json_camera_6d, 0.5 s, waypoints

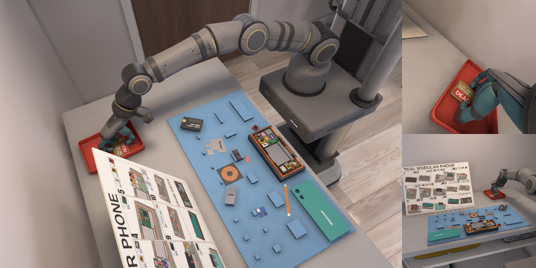R -229 40 803, 10 67 74, -90 37 -22, 23, tips 14 14 91, 14 63 92, 5 38 53. Base. Camera 1490, -4 -58 -81
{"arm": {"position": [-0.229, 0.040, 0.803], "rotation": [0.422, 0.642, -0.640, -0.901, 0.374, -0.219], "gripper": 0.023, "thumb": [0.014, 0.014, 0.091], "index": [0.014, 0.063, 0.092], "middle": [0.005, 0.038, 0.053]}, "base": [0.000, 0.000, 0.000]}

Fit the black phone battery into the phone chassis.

{"arm": {"position": [-0.228, 0.022, 0.780], "rotation": [0.442, 0.634, -0.635, -0.891, 0.390, -0.231], "gripper": 0.028, "thumb": [0.013, 0.012, 0.091], "index": [0.014, 0.066, 0.092], "middle": [0.005, 0.037, 0.058]}, "base": [0.000, 0.000, 0.000]}
